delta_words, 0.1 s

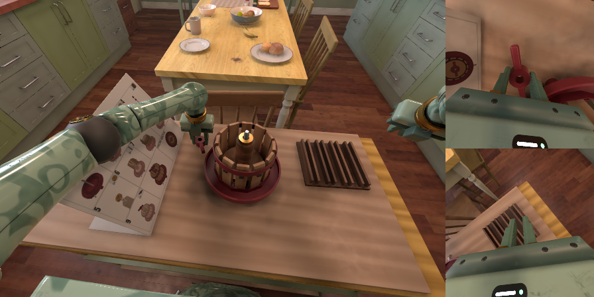R 473 362 350, 29 82 49, 85 1 -52, 14. L -87 545 466, 1 100 0, 100 -1 -8, 38. Base. Head 7 52. Camera 596, 0 79 62, 100 0 0

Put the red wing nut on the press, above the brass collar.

R right 0 L right 2 up 51 near 1 tipaway 0 close 10
